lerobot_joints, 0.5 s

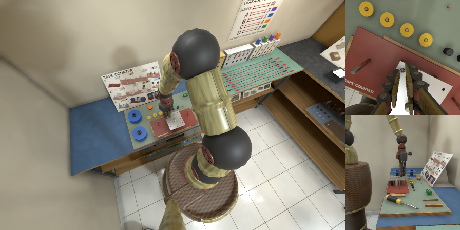R joints 3 5 41 109 0 25 154, 457 -20 899, 0 0 -100, 39 -92 0, 11. Torso joints 254. Camera 35 160 1728, 43 -23 -87, -47 -88 0
{"j1.pos": 2.7, "j2.pos": 4.6, "j3.pos": 41.3, "j4.pos": 108.6, "j5.pos": 0.0, "j6.pos": 25.1, "j7.pos": 154.0, "grip.pos": 9, "t1.pos": 253.9}

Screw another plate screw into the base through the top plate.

{"j1.pos": 2.9, "j2.pos": 3.7, "j3.pos": 40.6, "j4.pos": 109.0, "j5.pos": 0.0, "j6.pos": 26.4, "j7.pos": 153.7, "grip.pos": 11, "t1.pos": 253.8}
